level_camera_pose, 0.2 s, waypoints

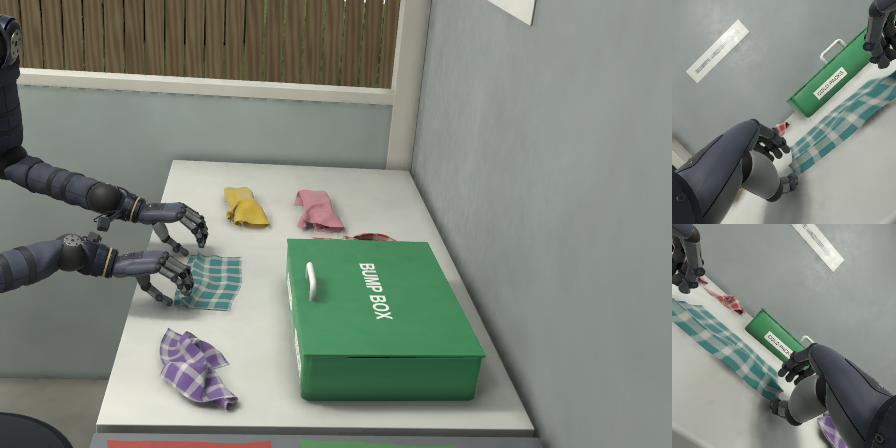R -258 804 1469, 61 79 2, 78 -61 15, 32, tips 15 24 124, 21 71 125, 4 71 125, -13 71 121, -28 73 110. L -263 804 1694, 61 79 2, -79 61 11, 31, tips 15 -24 124, 21 -70 126, 4 -70 125, -13 -70 122, -28 -73 109. Base. Camera 832, 3 39 92, 100 -8 0
R436701617561579502578439515032t500500500i500500500m500500500r500500500l500500500 L434701673561579502421561511031t500500500i500500500m500500500r500500500l500500500 B500500500

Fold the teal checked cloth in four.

R430698617561579502578439515055t500487500i500510500m500510500r500510500l500510500 L429698673561580502421560510055t501514500i500490500m500490501r500489500l500490500
